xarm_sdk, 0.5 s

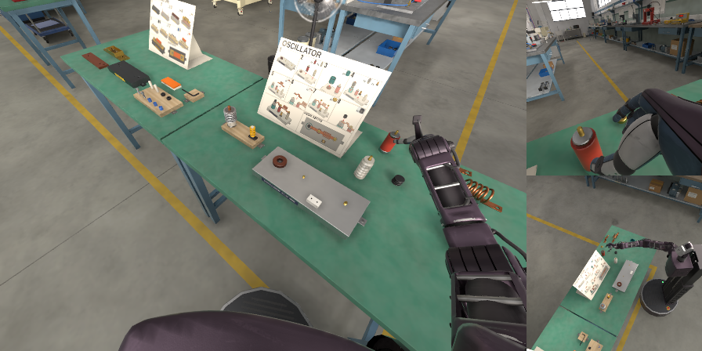R 680 -361 945, 70 25 -67, 34 -94 0, 35, tips 13 7 105, 13 72 105, 5 37 62, -8 34 56, -18 33 50. Base. Head 11 54. Camera 123 11 1400, 58 11 -81, 19 -98 0
arm.set_servo_cartesian([680.4, -360.9, 945.3, -180.0, -47.8, 19.9])
arm.set_gripper_position(371)
arm.move_thumb(12.8, 6.6, 104.7)
arm.move_index(12.9, 72.2, 105.4)
arm.move_middle(5.1, 36.7, 62.4)
arm.move_ring(-8.3, 33.7, 55.5)
arm.move_little(-18.0, 32.5, 50.0)
base.move(0.0, 0.0, 0.0)
head.move(10.9, 53.7)

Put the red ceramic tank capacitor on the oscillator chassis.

arm.set_servo_cartesian([713.7, -354.0, 918.5, -180.0, -48.3, 19.4])
arm.set_gripper_position(378)
arm.move_thumb(12.9, 6.1, 104.7)
arm.move_index(12.9, 72.7, 105.4)
arm.move_middle(5.1, 36.7, 63.1)
arm.move_ring(-8.6, 33.8, 56.0)
arm.move_little(-17.6, 32.5, 49.5)
